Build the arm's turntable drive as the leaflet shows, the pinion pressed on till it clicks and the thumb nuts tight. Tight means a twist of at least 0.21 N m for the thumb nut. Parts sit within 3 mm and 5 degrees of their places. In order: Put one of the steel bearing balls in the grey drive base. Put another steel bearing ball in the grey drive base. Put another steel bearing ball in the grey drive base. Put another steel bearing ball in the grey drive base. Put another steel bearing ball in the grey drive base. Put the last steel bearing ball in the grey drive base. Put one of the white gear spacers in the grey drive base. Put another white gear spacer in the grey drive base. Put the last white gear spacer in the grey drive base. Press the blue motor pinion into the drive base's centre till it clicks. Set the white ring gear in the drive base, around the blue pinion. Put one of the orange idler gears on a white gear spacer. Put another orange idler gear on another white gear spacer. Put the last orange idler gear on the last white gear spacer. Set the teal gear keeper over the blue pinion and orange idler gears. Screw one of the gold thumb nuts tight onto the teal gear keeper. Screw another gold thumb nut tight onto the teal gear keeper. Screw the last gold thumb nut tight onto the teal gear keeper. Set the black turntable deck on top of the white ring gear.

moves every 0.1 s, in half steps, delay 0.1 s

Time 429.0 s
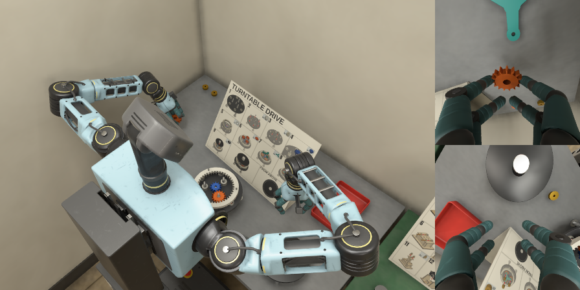C552 R549789412500600500400500499046t519469631i519531631m481531631r481469631e568712341 L452804529537592511468501595040t519527631i519471631m481490627r481511627e372729481

L589474471503484500500
L578478429501484498500
L567480395501484498500
L559482379501482498500
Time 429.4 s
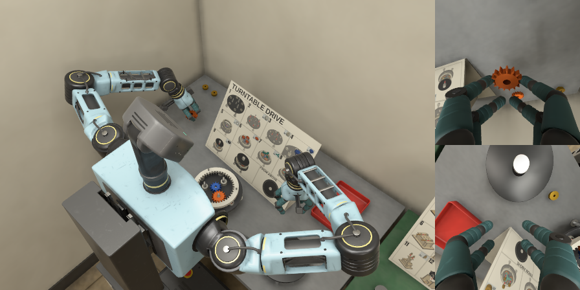C552 R550789412500600500400500499046t519469631i519531631m481531631r481469631e568712341 L468801527536592515459500591040t519527631i519471631m481490627r481511627e381726488

L554484372500482500500
Re499500504 L552486368498482499500e537488521
L551486367498482499500e547484527
L550486369498482499500e564482532
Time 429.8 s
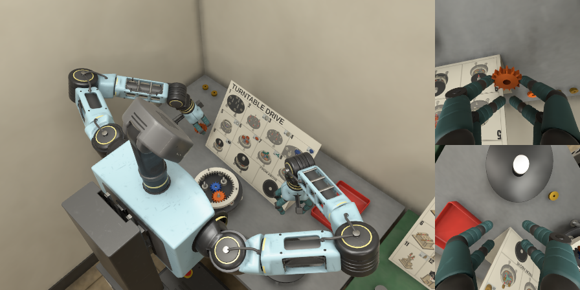C552 R550789412500600500400500499046t519469631i519531631m481531631r481469631e568712341 L478798503534592520449500586040t519527631i519471631m481490627r481511627e387725491

L550486369498482499500e587484535
L551486367498482499500
L551486367498484499500
L550486369498484499500
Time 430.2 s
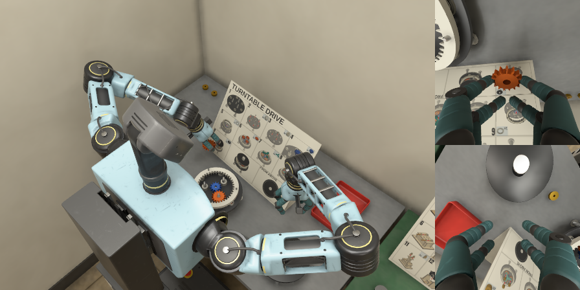C552 R550789412500600500400500499046t519469631i519531631m481531631r481469631e568712341 L485796484532592523441500581040t519527631i519471631m481490627r481511627e399723495

L549486376498484499500
L546488383498484499500e644496501
L538492400498486499500e626498492
L530496419498490499500e604498485
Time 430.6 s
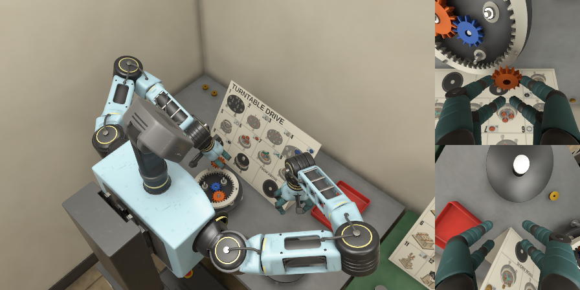C552 R550789412500600500400500499046t519469631i519531631m481531631r481469631e568712341 L494793460530592526433500574040t519527631i519471631m481490627r481511627e428722497

L517504450498494499500e564508487
L507512475e531510493
hold
L497508498
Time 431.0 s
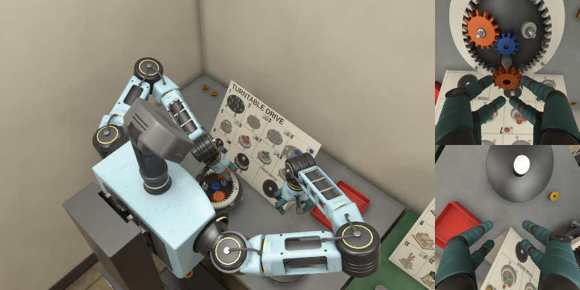C552 R550789411500600500400500499046t519469631i519531631m481531631r481469631e568712341 L497794452529592527430501571040t519527631i519471631m481490627r481511627e437723495

L498502499
hold
hold
hold
hold
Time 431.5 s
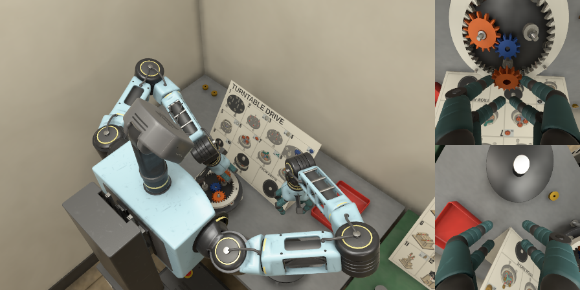C552 R550789412500600500400500499046t519469631i519531631m481531631r481469631e568712341 L497795452529592527430501571040t519527631i519471631m481490627r481511627e437723495

hold
hold
L497500500
hold
hold
L497498500
Lt500489498i500521494m500499500
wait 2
L498502499
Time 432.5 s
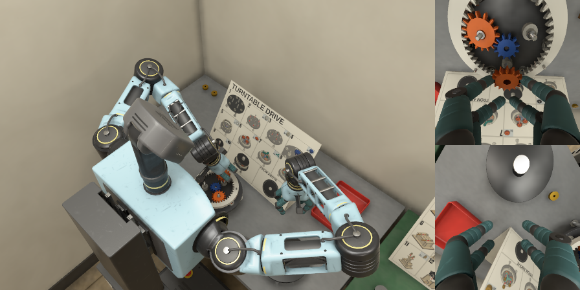C552 R550789412500600500400500499046t519469631i519531631m481531631r481469631e568712341 L497795452529592527430501571040t519528631i519471631m481489627r481511627e436723495

L498506499
L498512499
L498516499
L498518499
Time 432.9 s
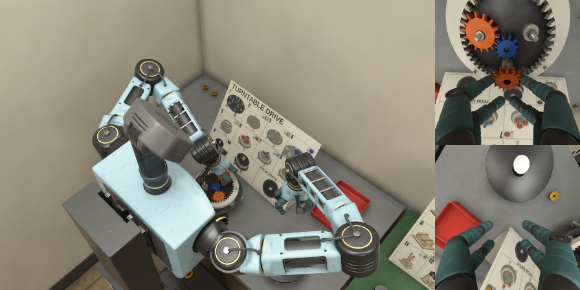C552 R550789412500600500400500499046t519469631i519531631m481531631r481469631e568712341 L497796452529592527430501571040t519528631i519471631m481489627r481511627e436724495

L497516500
L497514500
L496512499
L498512499
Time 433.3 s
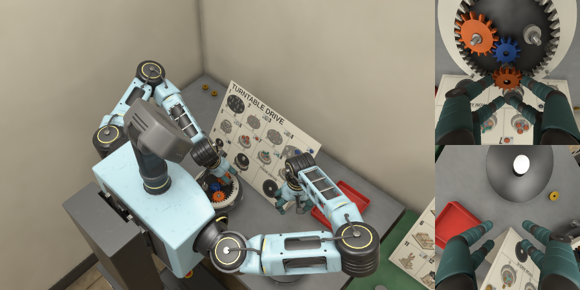C552 R550789412500600500400500499046t519469631i519531631m481531631r481469631e568712341 L497799452529592527430501571040t519528631i519471631m481489627r481511627e437725495

L498512499
L498512499
L498516499
L498518499
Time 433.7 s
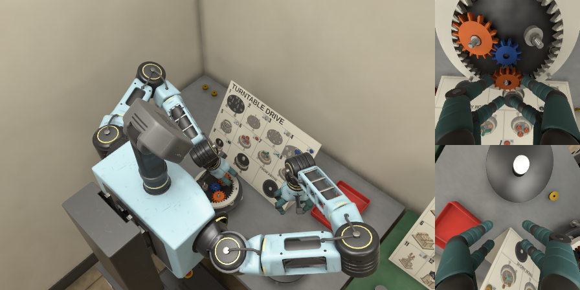C552 R550789411500600500400500499046t519469631i519531631m481531631r481469631e568712341 L497801452529592527430501571040t518528631i519472631m481489627r481511627e437726495

L497514500
L497506500
hold
hold
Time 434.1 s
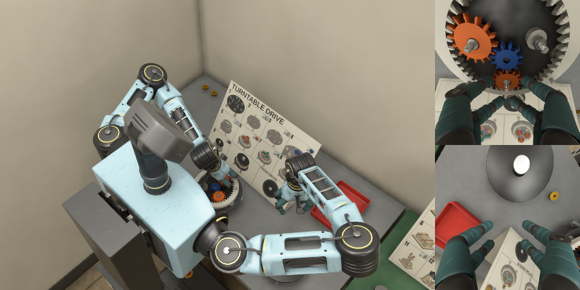C552 R550789411500600500400500499046t519469631i519531631m481531631r481469631e568712341 L497803452529592527430501571040t519528631i519471631m481489627r481511627e438728495

L497500500
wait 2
L497500500t500494499i500510498
Lt500501500i500501500
Lt500502500i500498500m500498500r500502500
Lt500504500i500497500m500495501r500505501
Lt500504500i500496500m500495501r500505501
hold
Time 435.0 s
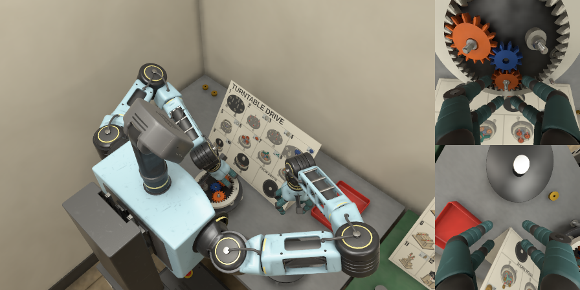C552 R550789412500600500400500499046t519469631i519531631m481531631r481469631e568712341 L497803452529592527430501571047t519531631i519468631m481486627r481513627e438728495

Lt500499500m500498500r500502500
Lt500499500i500502500m500490502r500511502
L498498499i500503500m500488503r500513503
L498496499m500488503r500512503
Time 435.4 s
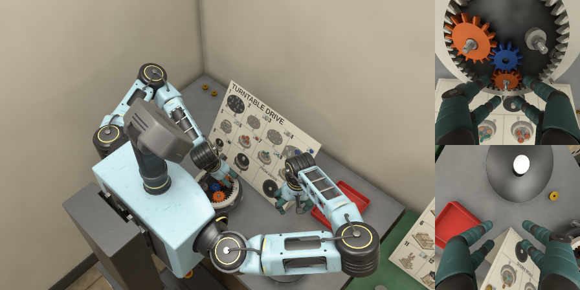C552 R550789412500600500400500499046t519469631i519531631m481531631r481469631e568712341 L497803452529592527430501571049t519531631i519467631m481480628r481520629e438728495

L498490499r500508501
L498480499
L495470506500498500500r500502500
L489462517m500498500
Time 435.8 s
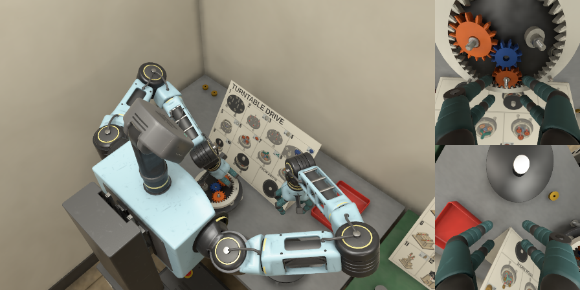C552 R550789412500600500400500499046t519469631i519531631m481531631r481469631e568712341 L497800452529592527430501571047t519531631i519468631m481471631r481530631e437726495

L479464540r500501500
L465474567500498500500
L451484591e383478510
L442490610500496500500
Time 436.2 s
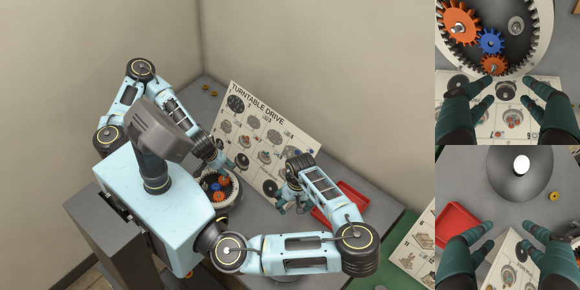C552 R550789411500600500400500499046t519469631i519531631m481531631r481469631e568712341 L492796462529592527429502570047t519531631i519468631m481469631r481531631e424723498

L439490617502496501500
L438492621502496501500
L438490621502496501500
L438492621502496501500
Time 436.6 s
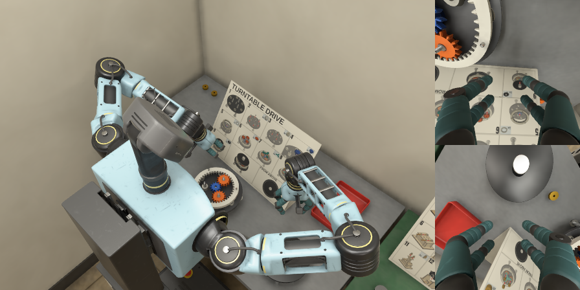C552 R550789412500600500400500499046t519469631i519531631m481531631r481469631e568712341 L483794483528592527428502569047t519531631i519468631m481469631r481531631e399722495

L438492621502494501500
L438492621
L439490623
L439490623502496501500
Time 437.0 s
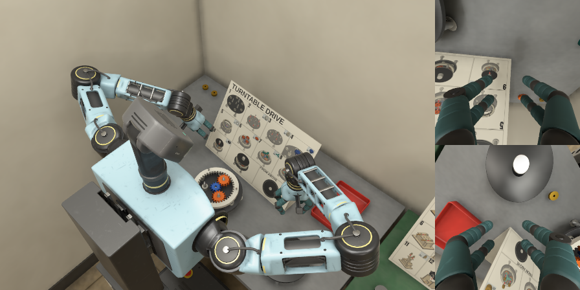C552 R550789412500600500400500499046t519469631i519531631m481531631r481469631e568712341 L474793501527592528426501568047t519531631i519468631m481469631r481531631e386724491

L451494624502494501500
L467502627
L496514624
L533524617503496500500e573484540
